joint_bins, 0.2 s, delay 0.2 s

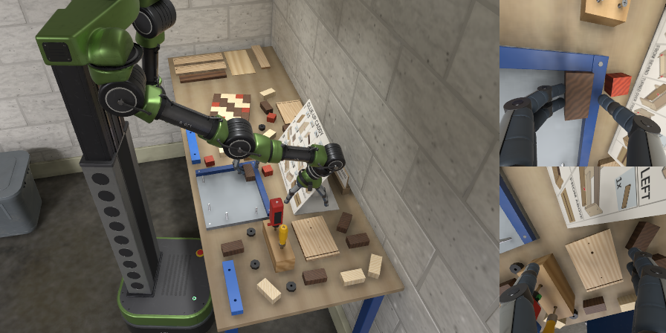R joints -9 50 26 6 -115 10, 640 -122 138, 1 0 -100, 100 0 1, 126, tips 0 -75 146, 12 74 147, -12 74 147. L joints -29 -20 104 -47 -49 -116, 417 133 58, 24 6 -97, 94 24 25, 47, tips 0 31 145, 12 -33 146, -12 -33 146. Torso joints 803. Base. Camera 452 -1193 1345, -2 72 -69, 100 3 0

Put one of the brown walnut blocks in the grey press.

127 101 181 131 132 132 250 128 129 128 128 127 128 128 127 128 129 125 141 133 121 121 104 128 130 129 128 123 129 128 124 129 128 128 128 128
